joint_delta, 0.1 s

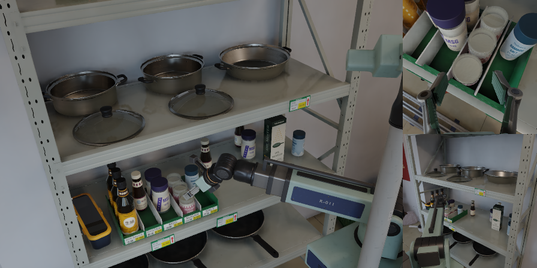R joints -44 96 32 32 -12 -56 19, 557 434 127, 59 32 -74, 48 -88 0, 71. Torso joints 628. Base. Camera -533 889 1075, 78 -36 -51, -44 -89 -5

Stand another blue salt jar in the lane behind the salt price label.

R530514490490477479534500
